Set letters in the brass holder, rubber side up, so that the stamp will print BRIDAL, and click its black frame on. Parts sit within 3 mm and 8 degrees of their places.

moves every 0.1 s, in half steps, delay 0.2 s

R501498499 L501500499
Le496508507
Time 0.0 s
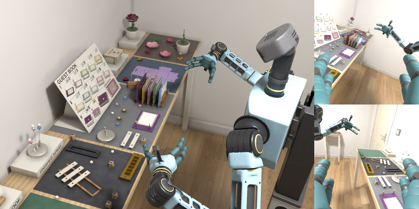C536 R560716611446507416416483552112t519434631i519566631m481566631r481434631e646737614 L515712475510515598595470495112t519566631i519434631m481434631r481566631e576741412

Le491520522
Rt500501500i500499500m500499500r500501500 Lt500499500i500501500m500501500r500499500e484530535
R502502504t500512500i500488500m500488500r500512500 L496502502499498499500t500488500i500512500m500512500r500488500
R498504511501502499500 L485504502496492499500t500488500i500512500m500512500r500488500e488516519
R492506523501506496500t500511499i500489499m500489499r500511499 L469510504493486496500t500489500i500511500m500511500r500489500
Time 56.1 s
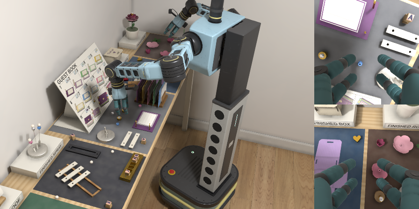C536 R531738763444582513524501597033t519476631i519524631m481524631r481476631e632720771 L470759598517599496487499401034t519525631i519475631m481476631r481524631e518681555

L486484659497588489500
L489484659494586489500
L491486660493586490500
L492486662493584490500e384560643
L494486663493582493500
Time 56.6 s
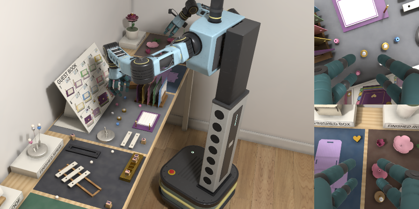C536 R531738763444582514524500597033t519476631i519524631m481524631r481476631e632720771 L466755631519596481431499428034t519525631i519475631m481476631r481524631e489694573

L495486662491578495500
L496486660490576496500e437508674
L495488659491574497500e455476679
L490490657490570499500e473444679
L480500654490566502500e493438679
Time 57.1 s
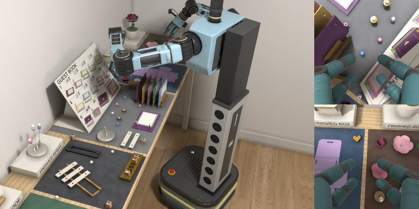C536 R531738763444582514524500597033t519476631i519524631m481524631r481476631e632720771 L464753664509594466403501477034t519525631i519475631m481476631r481524631e472700608

L465512647492562503500e515456672
L445532627494558503500e528486652
L427554596496552504500
L422570561499546504500
L426576535499538504500
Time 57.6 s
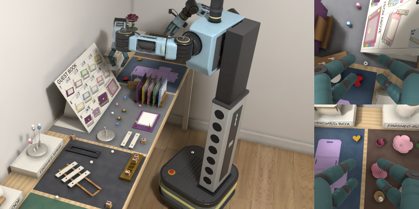C536 R532738763444582513524501597033t519476631i519524631m481524631r481476631e632720771 L456757693493591458402502521034t519525631i519475631m481476631r481524631e474693642

L443570518499528504500
L463562507499518504500
L480546501502510504500
hold
hold
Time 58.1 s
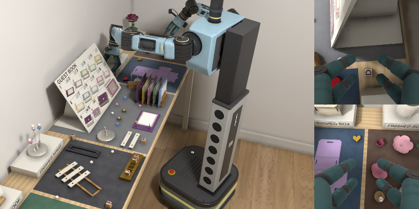C536 R532738763444582513524501597033t519476631i519524631m481524631r481476631e632720771 L445771699483590459408501539034t519525631i519475631m481476631r481524631e478700652

hold
hold
L500500497
L500502497
L501512496
L501524496
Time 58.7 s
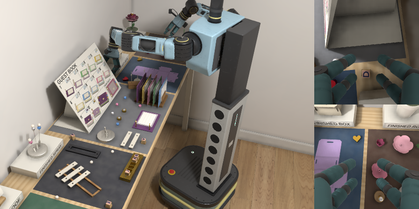C536 R532738763444582513524501597033t519476631i519524631m481524631r481476631e632720771 L444772699482590460408500540034t519525631i519475631m481476631r481524631e478700651

L501532496
L501532496
L501528496
L501522496
hold
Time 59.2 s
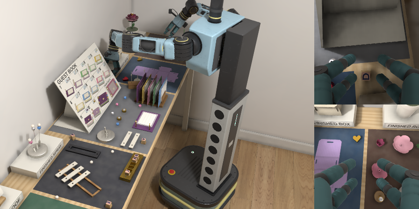C536 R532738763444582513524501597033t519476631i519524631m481524631r481476631e632720771 L444778698483590460408500540034t519525631i519475631m481476631r481524631e479703652

L501506499
hold
hold
hold
hold
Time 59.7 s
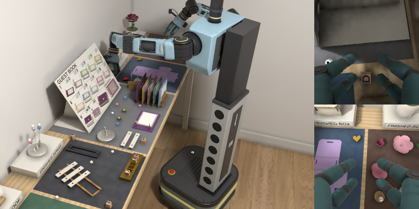C536 R532738763444582513524501597033t519476631i519524631m481524631r481476631e632720771 L444780698482590460408500540034t519525631i519475631m481476631r481524631e480704653

hold
L500498494
L501498493
hold
hold
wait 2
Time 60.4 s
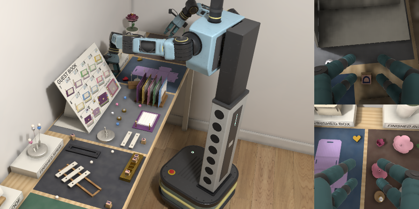C536 R532738763444582513524501597033t519476631i519524631m481524631r481476631e632720771 L444779698482590460408500540034t519525631i519475631m481476631r481524631e479704652

Lt500495500i500504500m500505500r500495500
hold
Lt500495500i500504500m500505500r500495500
Lt500495500i500504500m500505500r500495500
Lt500495500i500504500m500505500r500495500
Lt500495500i500504500m500505500r500495500
Lt500495500i500504500m500505500r500495500
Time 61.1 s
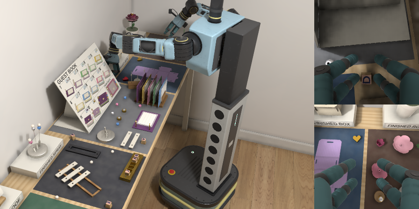C536 R532738763444582513524501597033t519476631i519524631m481524631r481476631e632720771 L444779698482590460408500540020t519517631i519481631m481483631r481517631e479704652

Lt500495500i500504500m500505500r500495500
Lt500495500i500504500m500500499r500501500
Lt500495500i500504500m500500499r500501499
Lt500495500i500504500
Lt500495500i500504500
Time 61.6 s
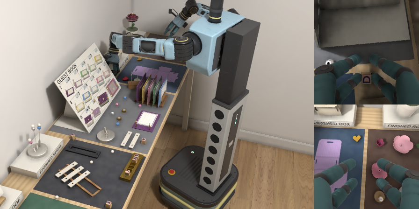C536 R532738763444582513524501597033t519476631i519524631m481524631r481476631e632720771 L444779698482590460408500540008t519510631i519486631m481484632r481516632e479704652

Li500504500
Li500504500
Li500504500r500501500
Li500502500
L501488496t500496499i500504498m500505499r500495499
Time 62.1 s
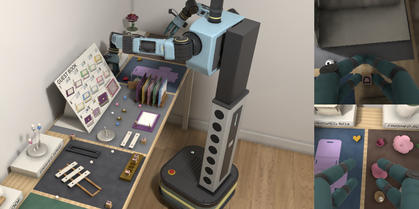C536 R532738763444582513524501597033t519476631i519524631m481524631r481476631e632720771 L444779698482590460408500540000t519505631i519491631m481484631r481517631e479704652

L503470497t500492496i500510495m500511496r500489496
L510444493t500493497i500509496m500510497r500490497
L522418488t500497499i500504498m500504499r500496499
L544404473499500499500
L571396459t500498499i500503499
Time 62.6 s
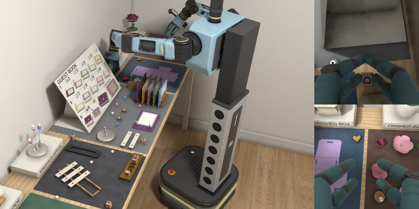C536 R532738763444582513524501597033t519476631i519524631m481524631r481476631e632720771 L446770697482590460408500540000t519504631i519491631m481486631r481516631e477700649

L584404433496498499500i500504498
L581418406e474448405
L560440376494498497500i500504498e479450388
L533462356e487460373
L510484343494498495500
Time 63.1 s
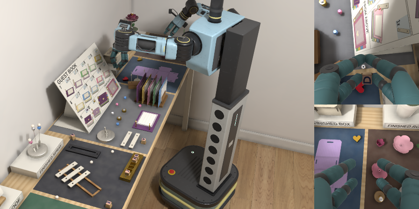C536 R532738763444582513524501597033t519476631i519524631m481524631r481476631e632719771 L460754683482589459408500540000t519504631i519491631m481486631r481516631e471688631

L491496339
L481502338494496497500t500498499
L475506338494496497500i500503499
L475506338
L475506338494498497500
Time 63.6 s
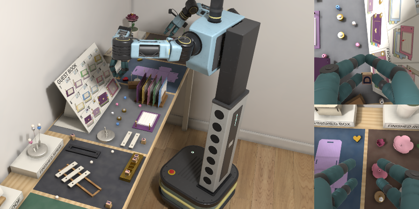C536 R531738763444582513524501597033t519476631i519524631m481524631r481476631e632720771 L459752651484589457408502539000t519504631i519491631m481486631r481516631e473687600

L480508339493498499500
L483510339
L491510339493498499500
L501512337
L514514338494498500500
